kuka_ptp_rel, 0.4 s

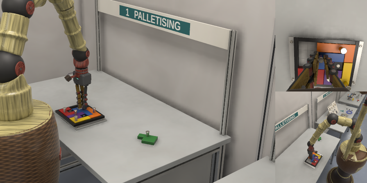R joints -61 27 39 88 0 26 26, 299 478 55, 0 0 -100, 56 -83 0, 15. Torso joints 350. Base. Camera 306 -1392 888, 14 92 -38, 99 -14 1

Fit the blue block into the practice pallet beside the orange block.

PTP_REL {A1 0.00, A2 0.30, A3 -0.02, A4 -0.23, A5 0.02, A6 0.04, A7 0.00}
GRIP(29.9)
